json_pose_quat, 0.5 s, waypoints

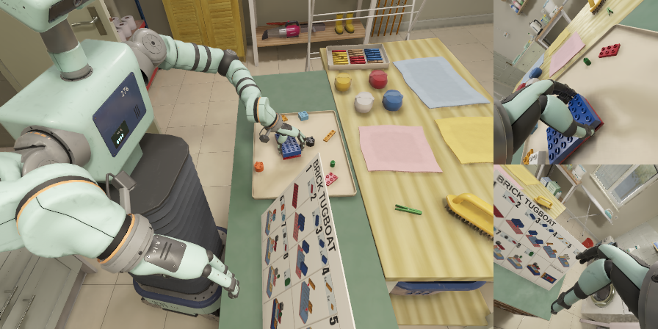R 429 -362 352, -1 0 -100, 100 0 -1, 81, tips 13 -10 103, 18 89 104, 3 90 105. L 489 218 37, 0 -2 -100, -93 -36 0, 58, tips 13 -5 105, 20 -77 106, 5 -76 105. Base. Camera 570 -483 748, -23 64 -74, 97 22 -11
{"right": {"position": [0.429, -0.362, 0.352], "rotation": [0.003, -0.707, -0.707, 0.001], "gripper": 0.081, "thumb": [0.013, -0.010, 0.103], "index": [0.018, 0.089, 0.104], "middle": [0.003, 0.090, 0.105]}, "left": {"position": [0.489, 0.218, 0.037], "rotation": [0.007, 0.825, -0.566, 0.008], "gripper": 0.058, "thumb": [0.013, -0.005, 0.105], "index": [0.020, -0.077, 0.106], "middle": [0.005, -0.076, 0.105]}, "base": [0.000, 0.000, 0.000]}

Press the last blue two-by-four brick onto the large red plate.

{"left": {"position": [0.490, 0.220, 0.032], "gripper": 0.044, "thumb": [0.014, -0.024, 0.103], "index": [0.019, -0.067, 0.106], "middle": [0.005, -0.067, 0.104]}, "base": [0.000, 0.000, 0.001]}
